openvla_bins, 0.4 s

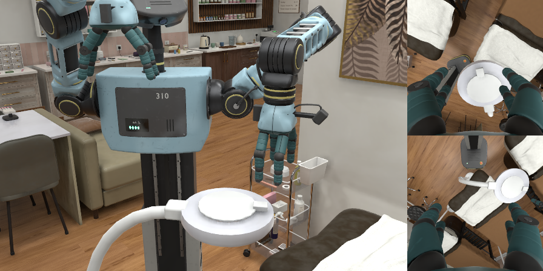R -163 -124 730, 2 94 33, 100 1 -9, 112, tips 19 -66 131, 19 66 131, -19 66 131, -19 -66 131. L 146 61 770, 2 94 34, -41 31 -85, 93, tips 19 55 131, 19 -55 131, -19 -55 131, -19 54 131. Camera 1616, -2 -94 -33

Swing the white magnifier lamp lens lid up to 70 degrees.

128 128 128 128 128 128 255 128 128 128 128 128 128 128 128 128 128 128 128 125 154 132 127 96 117 213 128 128 128 128 128 128 128 128 128 128 128 128
